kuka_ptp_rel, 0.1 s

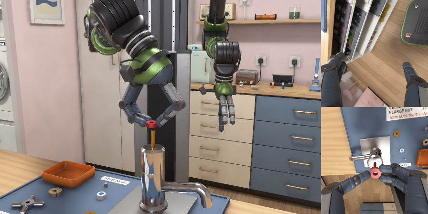R joints -15 32 72 33 -76 129, 664 5 197, 2 4 -100, -40 -92 -5, 16, tips 0 -16 130, 12 17 130, -12 17 130. L joints 0 -39 129 0 -104 0, 254 220 84, 44 0 -90, -90 0 -44, 126, tips 0 75 145, 12 -74 147, -12 -74 147. Torso joints 779. Base. Camera 1268 41 375, -97 -3 -22, -3 100 0

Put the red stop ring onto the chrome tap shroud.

R: PTP_REL {A1 -0.05, A2 -0.09, A3 -0.69, A4 0.10, A5 0.68, A6 -0.40}
R: GRIP(1.2)
